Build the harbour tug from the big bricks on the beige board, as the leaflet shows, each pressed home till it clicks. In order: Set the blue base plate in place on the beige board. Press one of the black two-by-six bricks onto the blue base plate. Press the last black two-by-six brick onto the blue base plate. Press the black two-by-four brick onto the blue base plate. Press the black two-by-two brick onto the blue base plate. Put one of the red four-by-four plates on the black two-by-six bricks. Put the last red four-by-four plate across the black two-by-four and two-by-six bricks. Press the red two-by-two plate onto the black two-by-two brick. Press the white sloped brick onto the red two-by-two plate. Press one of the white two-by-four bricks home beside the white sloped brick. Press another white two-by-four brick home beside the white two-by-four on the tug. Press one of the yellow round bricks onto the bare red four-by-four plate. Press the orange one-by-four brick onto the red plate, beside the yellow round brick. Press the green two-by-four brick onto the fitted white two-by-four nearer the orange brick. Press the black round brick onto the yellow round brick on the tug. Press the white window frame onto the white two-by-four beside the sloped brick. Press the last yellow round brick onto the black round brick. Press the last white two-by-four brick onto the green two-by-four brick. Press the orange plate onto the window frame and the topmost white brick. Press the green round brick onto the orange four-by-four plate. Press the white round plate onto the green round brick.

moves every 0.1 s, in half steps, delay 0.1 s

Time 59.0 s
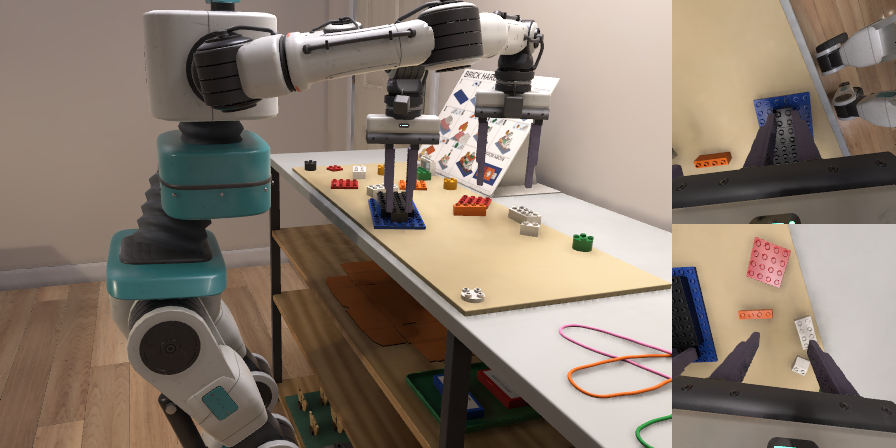C517 R582566532500600500598500481077e540499470 L531577524500600500400500500025e506502595

hold
hold
R499498502 L499494502
R498484514500502500500 L497476512
R494474534500506500500 L492458529500500500540
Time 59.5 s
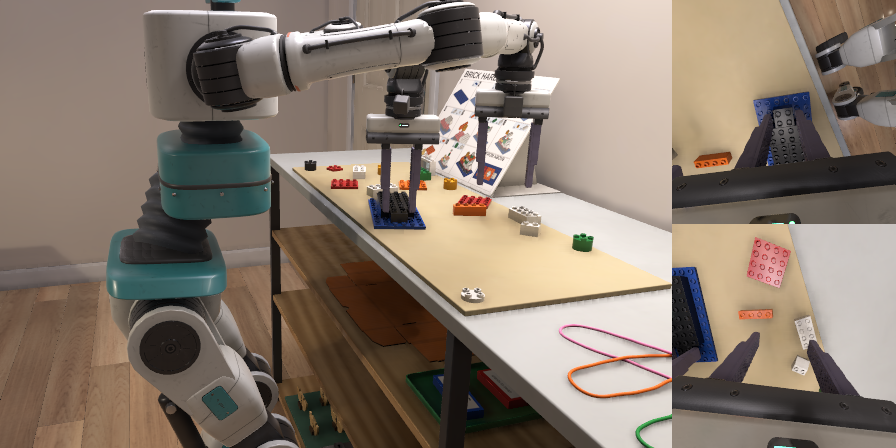C517 R582565532500600500598500481077e540498470 L531576524500600500400500501038e506502595

R487486571500512500500 L478458569
R483506599500516500500 L467470606e472476604
R481524608500516500500 L462482623e459482618
R484532598501516498500 L460492627e449494617
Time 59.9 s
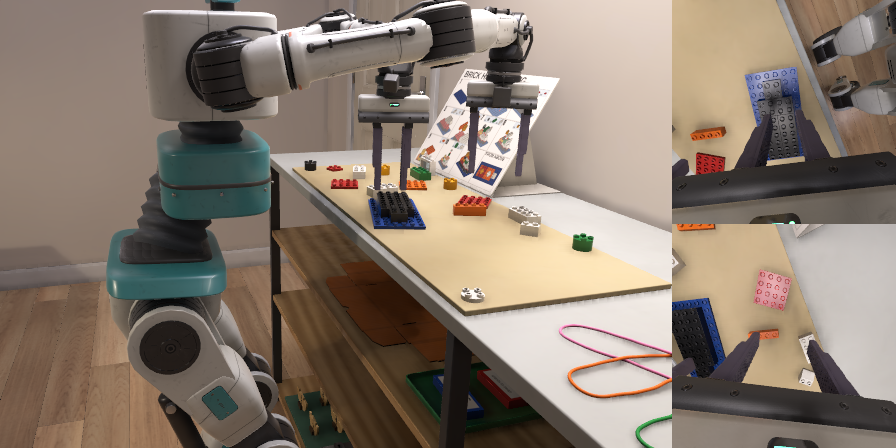C517 R580562543500600500597500475077e539498483 L528569535500600500400500501038e502497610

R488532571501512498500 L460496627e437498614
R493528547501508498500 L459500628501502503500
R497516523 L457504628
L458506626
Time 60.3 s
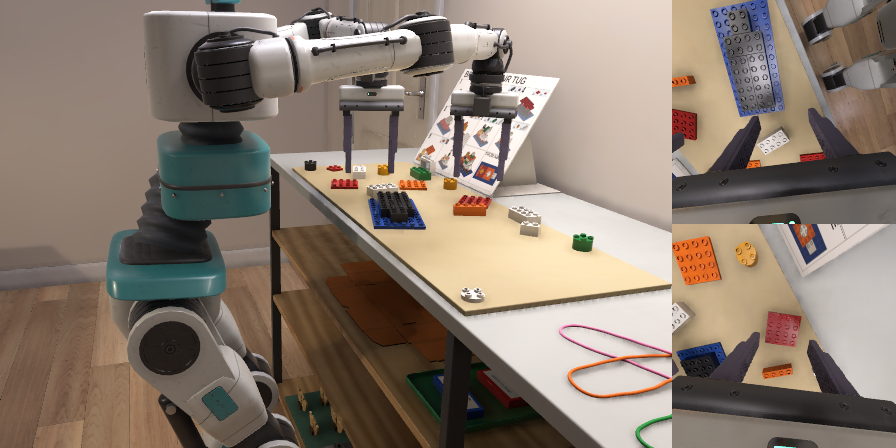C517 R576569563500600499593500464077e536503500 L518567566501600499400501501078e488496636

L462508621
L466510614e406512566
L471514590
L481512559502502501500
